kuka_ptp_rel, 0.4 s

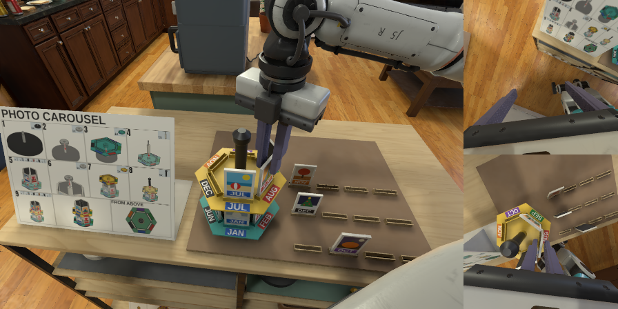R joints 96 56 -80 118 -79 102 -54, 386 -233 1032, 0 0 -100, -88 -47 0, 18. L joints -15 132 29 95 131 -94 23, 403 362 1175, 0 0 -100, 0 -100 0, 128. Torso joints 376. Base. Head -26 44. Camera 144 -36 1349, 65 -32 -69, -44 -90 0

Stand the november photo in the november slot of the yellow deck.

R: PTP_REL {A1 3.83, A2 -0.47, A3 2.90, A4 -3.30, A5 4.20, A6 4.91, A7 -0.88}
